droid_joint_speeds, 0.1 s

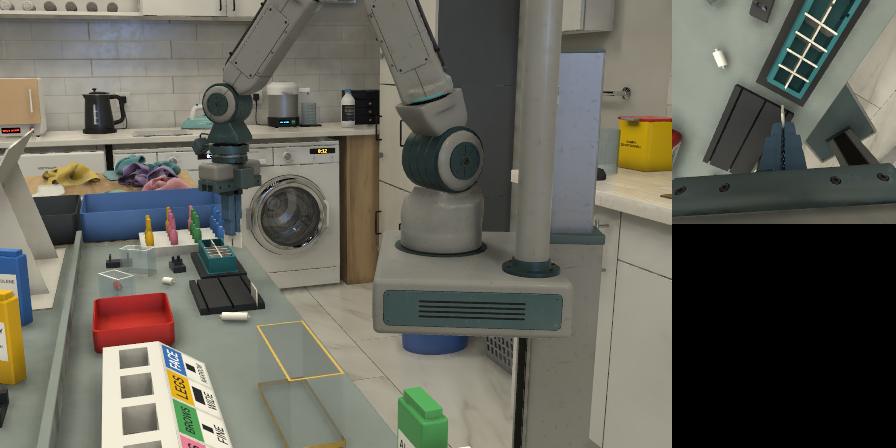R joints -38 19 -37 128 19 38 19, 436 34 101, 0 1 -100, -53 -85 -1, 1. Torso joints 537. Base. Camera 110 1258 381, 11 -97 -21, -99 -11 -1

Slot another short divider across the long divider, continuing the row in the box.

[1.06, 0.21, 0.48, -0.44, -0.14, 0.16, -2.29, 1.00, 0.000, 0.000, 0.000, 0.00]
